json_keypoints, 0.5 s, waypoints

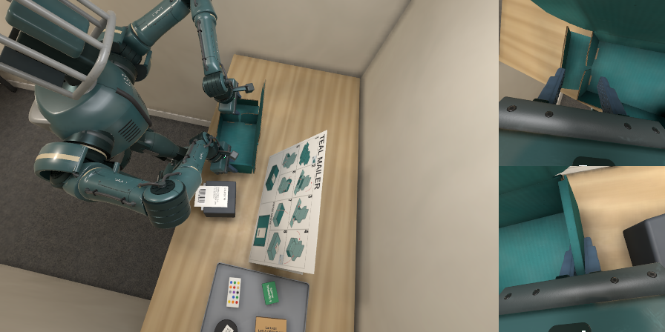R 449 -72 811, 50 -2 -86, -5 -100 0, 9. L 445 137 940, 27 38 -88, -4 -91 -41, 53. Base. Camera 490 -429 1655, 2 40 -92, 100 5 4
{"right": {"points": [388.8, -69.7, 914.4, 449.9, -57.7, 810.7, 448.5, -86.8, 810.7]}, "left": {"points": [412.1, 90.8, 1045.5, 443.5, 103.3, 924.7, 446.6, 170.0, 954.5]}, "base": [0.0, 0.0, 0.000]}

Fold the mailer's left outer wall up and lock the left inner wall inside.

{"right": {"points": [389.6, -68.5, 912.3, 449.6, -57.9, 808.0, 448.4, -84.5, 808.0]}, "left": {"points": [436.0, 183.2, 1070.1, 449.9, 133.1, 953.1, 455.0, 222.5, 949.7]}, "base": [0.2, 0.1, 0.000]}
